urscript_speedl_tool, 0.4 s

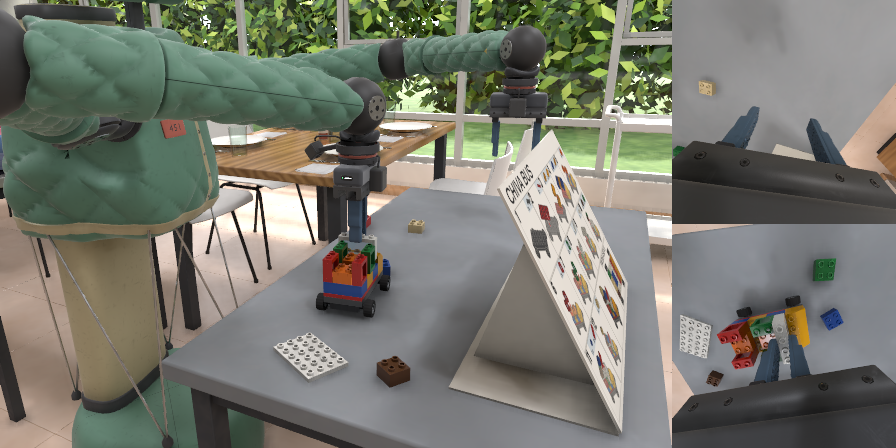R 30 302 836, -1 100 -1, 33 2 94, 14. L 377 228 1123, 0 100 0, 94 0 -34, 67. Base. Camera 1154, -1 32 95, 100 2 0

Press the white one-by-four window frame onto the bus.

speedl(in_tool([0.000, 0.004, 0.020, 0.00, 0.00, 0.00]), a=5) # right
rq_move(238) # right
speedl(in_tool([0.000, 0.000, 0.000, 0.00, 0.00, 0.00]), a=5) # left
rq_move(99) # left
set_base([0.000, 0.000, 0.000])
